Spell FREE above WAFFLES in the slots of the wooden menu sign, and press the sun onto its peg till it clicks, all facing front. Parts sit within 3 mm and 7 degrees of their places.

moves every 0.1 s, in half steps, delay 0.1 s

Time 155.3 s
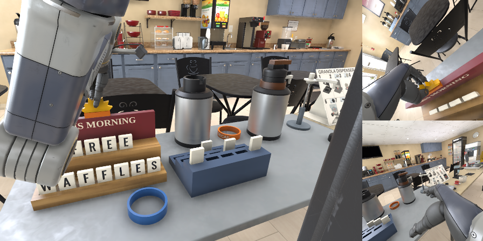C523 R616529340448558562559472576096t515488623i521606624m504606625r487607622l472604602e561539268 L436547398480597490541499409008t515467624i525444626m506443625r490457556l478458551e447537314

L501486496t500502499i500496499m500496499
L501472498t500506499i500490499m500492499r500501502l500501501
L501452498t500510500i499488499m500489500r500500504l501503503
L502436494t500507501m500492501r500501504l501502505e459470536
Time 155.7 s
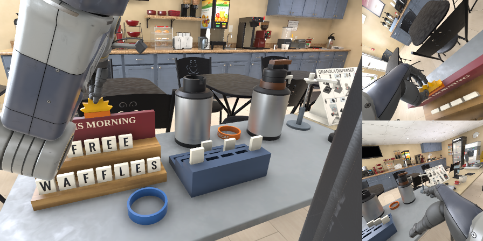C523 R616529340448558562559472576096t515488623i521606624m504606625r487607622l472604602e561539268 L436542398480597489541499409018t515471623i525437625m506437624r490458557l478459551e445536316

L506426485t500503501r500502506e458466537
L513424473r500502505e466468534
L524444449r500501504l500499503
L534468427i500501500e496500488
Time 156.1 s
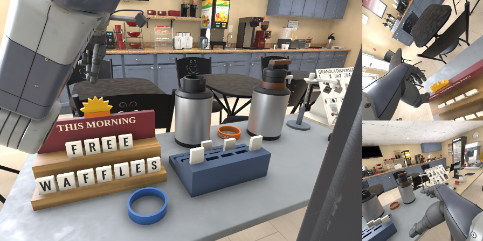C523 R616529340448558562559472576096t515488623i521606624m504606625r487607622l472604602e561539268 L438526394480597490541499409030t515476624i524430625m506431625r490460563l478461556e436530324

L539484421r500500502l500500502e459476461
L538494423l500500501e423444445
L528500433e429440451
L521502450l501500501e453454467
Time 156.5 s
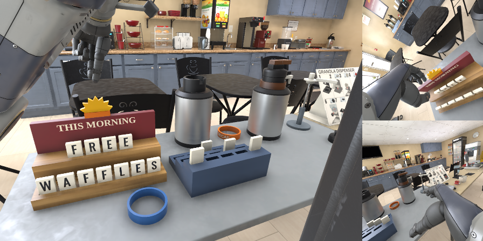C523 R616529340448558562559472576096t515488623i521606624m504606625r487607622l472604602e561538268 L446523378479597490541499409030t515476624i524431625m506431625r490460566l478460558e428524317

L513502473e477476483
Le493492495
Ll500501501
hold
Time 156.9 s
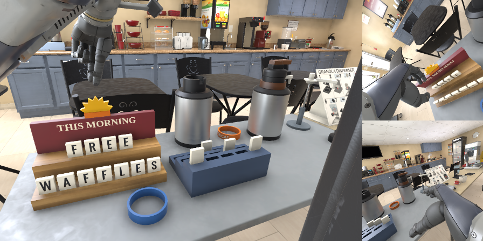C523 R616529340448558562559472576096t515488623i521606624m504606625r487607622l472604602e561539268 L448524373480597490541499409030t515476624i524431625m506431625r490460566l479460559e422518312

hold
hold
hold
hold
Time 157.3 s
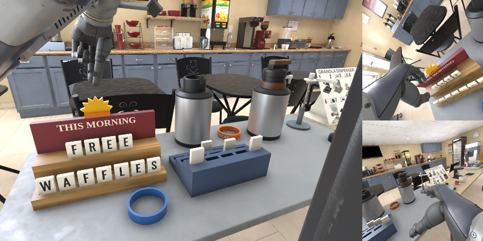C523 R616529340448558562559472576096t515488623i521606624m504606625r487607622l472604602e561539268 L448524373480597489541498409030t515476624i524431625m506431625r490460566l479461560e422518312

hold
hold
hold
hold
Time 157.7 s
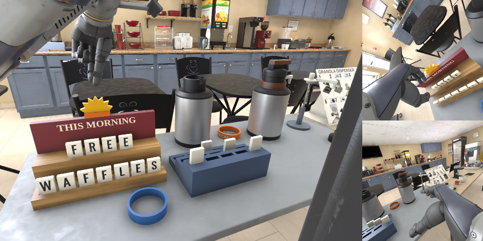C523 R616529340448558562559472576096t515488623i521606624m504606625r487607622l472604602e561539268 L448524374480597489541498409030t515476624i524431625m506431625r490460566l479461560e422518312

done
